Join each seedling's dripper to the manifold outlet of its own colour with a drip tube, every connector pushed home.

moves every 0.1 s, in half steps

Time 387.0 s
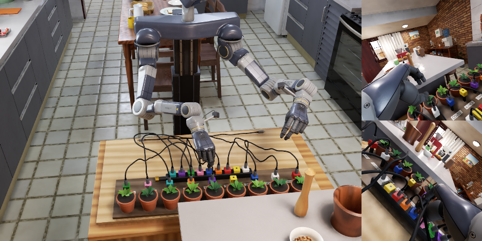C535 R528757542511597477534475409000t517540624i524549625m506556627r490542559l478540554e454740624 L598718537454580462508547588026t515474624i524433625m506433625r490460566l478461559e610727645

R498492506498500499500t498492501i500511500m501506499r500500504l501499506
R497492505t499496501i500508501m500502499r500501503
R493492503t500490500i500513500m500509499r500500503
R491488499t500496500i500505500m500503500l500500501
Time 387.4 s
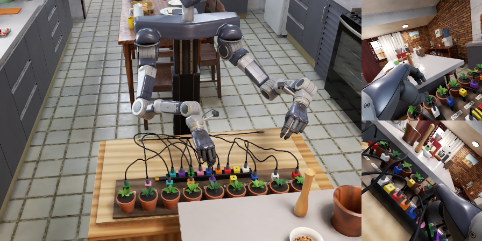C535 R527756543511597477534474410012t515534624i524559626m506561625r490542564l479539559e453740624 L598717537454580461508547588026t515474624i524433625m506433625r490460566l478461559e610727645

R486476495504500501500t500492500i500508500m500507500
R480462494507500500500t500496500i500504500m500502500r500499501
R480444494510500500500t500495500i500505500m500504500
R483432496513500502500
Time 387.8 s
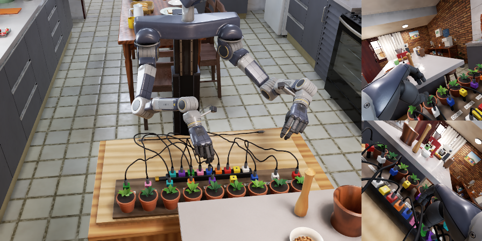C535 R524748542511598481534479408025t515527624i524567625m506567625r490541566l479539560e453736621 L598717537454580461508547588026t515474624i524433625m506433625r490460566l478461559e610727645

R486420495512500501500t500497500i500503500m500503500e505442465
R488414497507500500500t500497500i500503500m500503500
R485414497m500502500
R488418499
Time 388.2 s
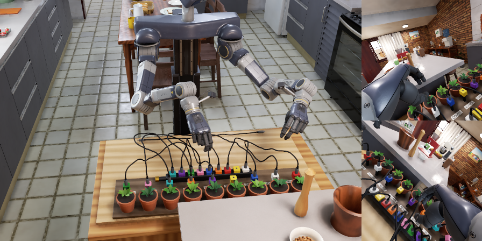C535 R522730541510599487534484407032t515523624i524571625m506571625r490540566l479539560e454724614 L598717537454580461508547588026t515474624i524433625m506433625r490460566l478461559e610727645

R490438500
R493460500
R494480501
hold
